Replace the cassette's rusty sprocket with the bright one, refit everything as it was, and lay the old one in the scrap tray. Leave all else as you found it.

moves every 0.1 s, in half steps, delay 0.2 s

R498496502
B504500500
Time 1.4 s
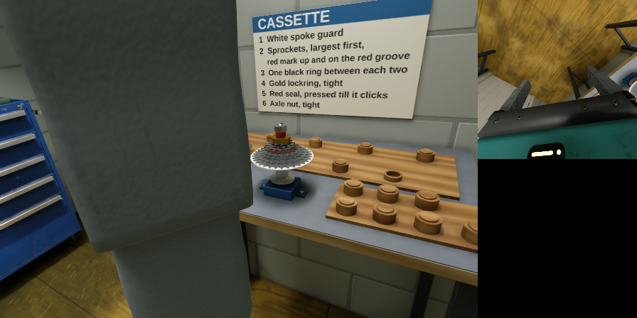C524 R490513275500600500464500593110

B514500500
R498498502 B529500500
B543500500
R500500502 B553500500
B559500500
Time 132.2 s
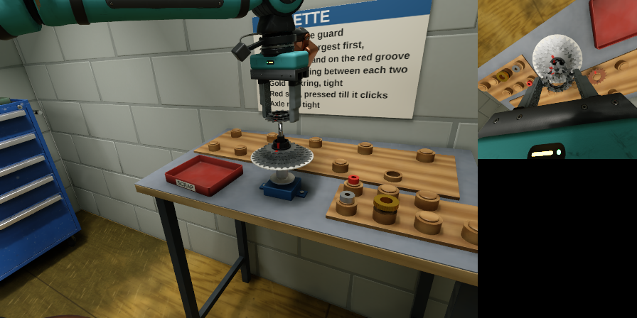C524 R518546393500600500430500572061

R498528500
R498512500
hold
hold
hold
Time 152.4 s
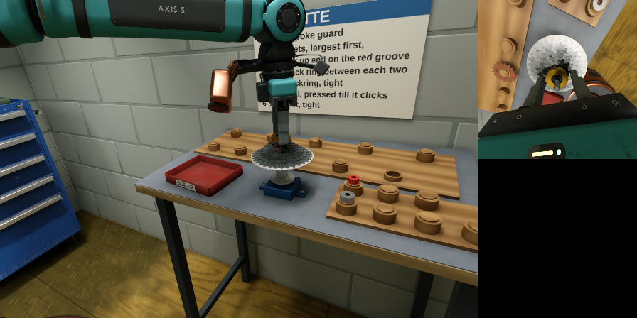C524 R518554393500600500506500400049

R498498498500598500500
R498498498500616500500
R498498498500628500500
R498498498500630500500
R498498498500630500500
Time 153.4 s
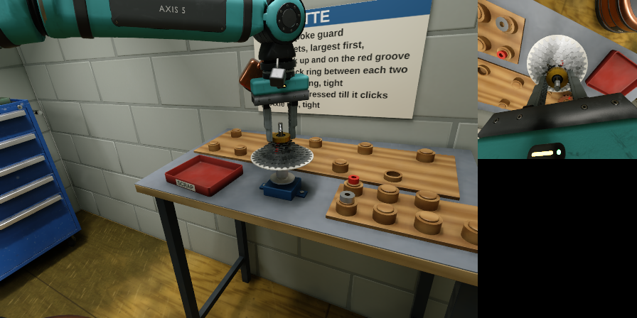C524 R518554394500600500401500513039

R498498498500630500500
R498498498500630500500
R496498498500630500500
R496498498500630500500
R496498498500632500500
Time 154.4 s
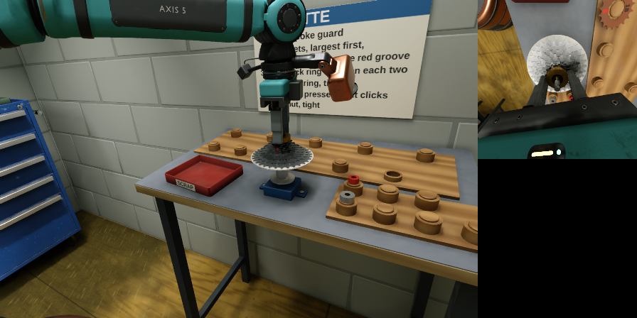C524 R518554393500600500559500581039

R498498500500630500500
R498498500500630500500
R498498500500632500500
R498498500500630500500
R498498500500630500500
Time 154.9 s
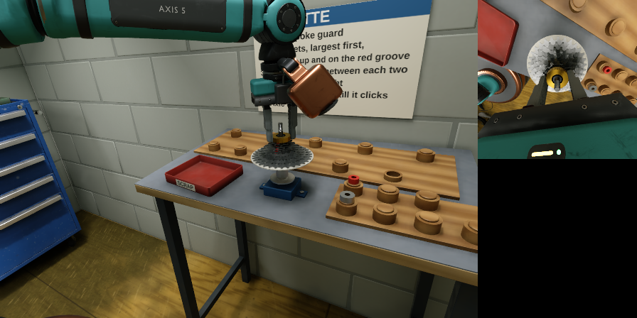C524 R518554393500600500600500490039

R498498500500618500500
R498498498500600500500
R498498498500566500500
hold
hold
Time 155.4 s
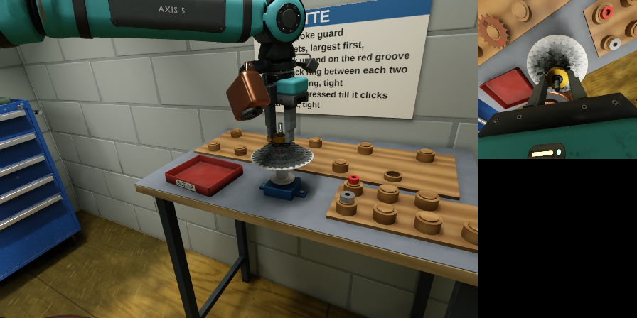C524 R518554393500600500558500418039

hold
R498498500500470500510
R498498500500438500500
R498498500500402500500
R498496500500384500500
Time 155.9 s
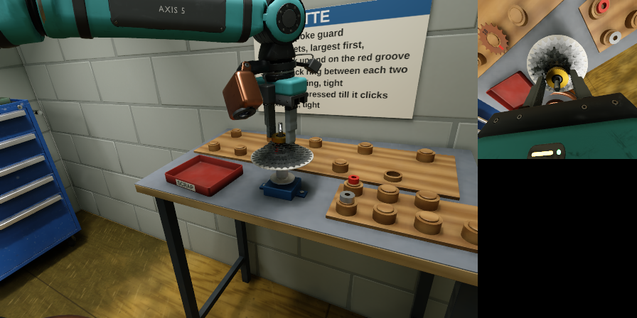C524 R518554393500600500568500426049

R498496498500372498500
R498496498500370498500
R498498498500370498500
R498498500500370500500
R498498500500370500500
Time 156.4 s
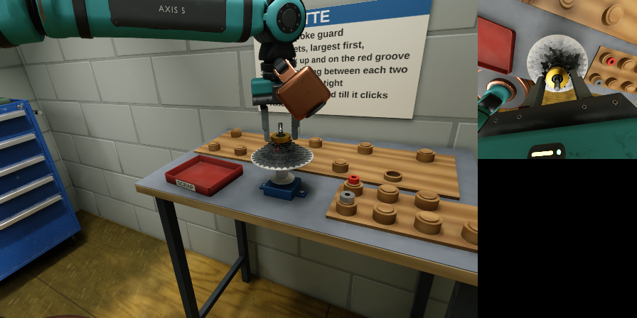C524 R518554393500600500599500514049

R498498500500370498500
R498498500500370498500
R498498500500370498500
R498496500500370500500
R498496498500370500500
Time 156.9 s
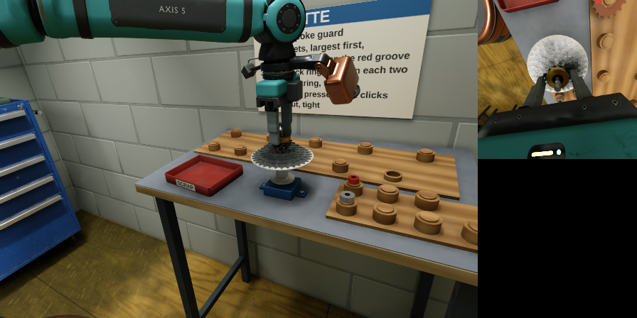C524 R518554393500600500538500592049

R498496498500370500500
R498498498502370500500
R498498500502370500500
R498498500500368500500
R498498500500368500500
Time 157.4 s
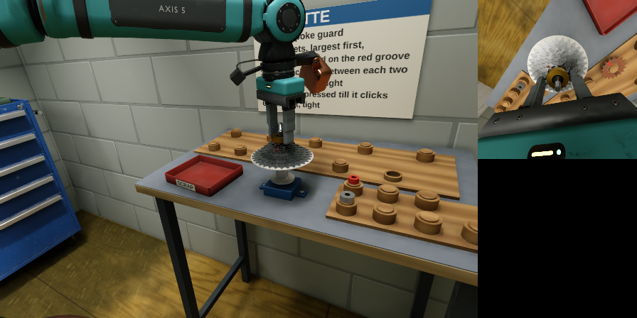C524 R518554393500600500440500580049

R498498500500370500500
R500498498500370500500
R500498500500370500500
R498496500500370500500
R498496500500370502500
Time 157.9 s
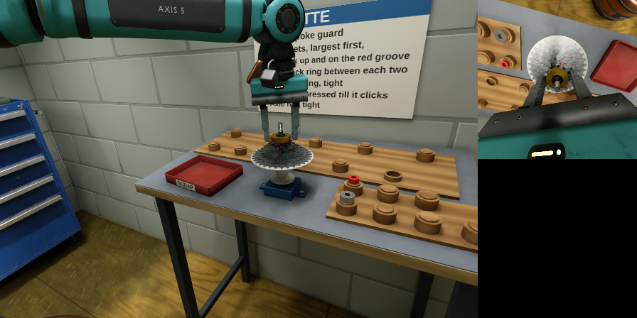C524 R518554393501600500401501489049

R498496498500370502500
R500498500500370500500
R498498500500370500500
R498498500500382500500
R498498500498400500500
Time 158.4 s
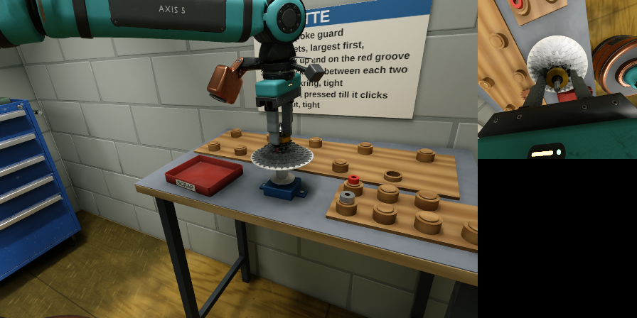C524 R518554393500600501459501409049

R498498500498436500500
R498498500498468500500
R498498498500492500500
R498498498
hold
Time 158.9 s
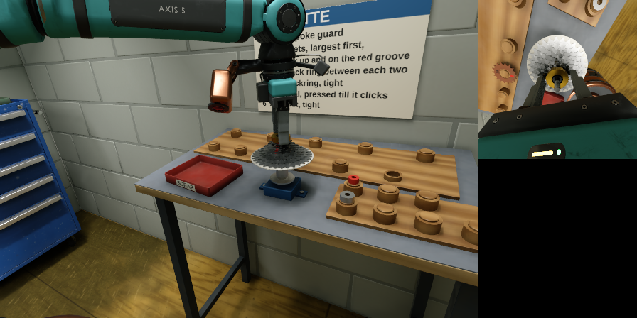C524 R518554393500600500506500400049

R498496500500502500480
R498498500500524500500
R498498500500554500500
R498498500500590500500
R498496500500612500500
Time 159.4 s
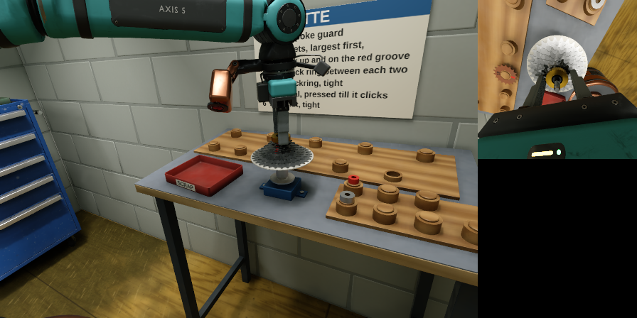C524 R518554393500600500492500400049

R498498500500626500500
R498498498500630500500
R498498498500630500500
R498498498500630500500
R498498498500630498500
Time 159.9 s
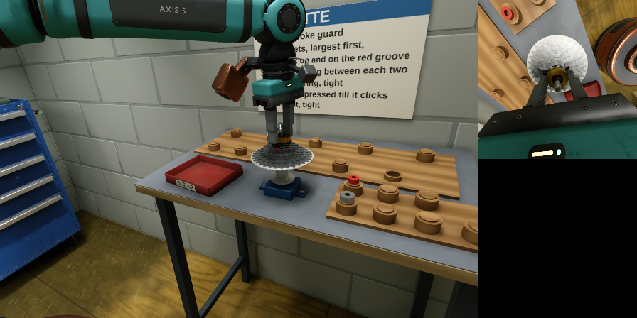C524 R518554393500600500414500449040

R498498498500632498500
R498498498500632500500
R498498498500630500500
R498498498500630500500
R498498498500630500500
